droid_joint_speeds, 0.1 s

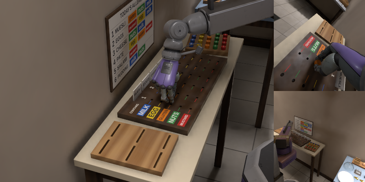R joints -41 82 227 19 -66 -50, 570 524 52, -2 -22 -98, 7 97 -22, 14, tips 15 32 122, 23 60 122, 6 62 123, -8 29 64, -17 31 57. Torso joints 687. Base. Camera 278 1533 742, 32 -78 -54, -93 -37 -2

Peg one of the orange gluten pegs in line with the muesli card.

[0.00, -0.02, 0.005, 0.00, 0.02, -0.01, 1.00, 0.000, 0.000, 0.000, 0.000, 0.000, 0.000, 0.000, 0.000, 0.000, 0.000, 0.000, 0.000, 0.000, 0.000, 0.000, 0.000, 0.000, 0.000, 0.00]
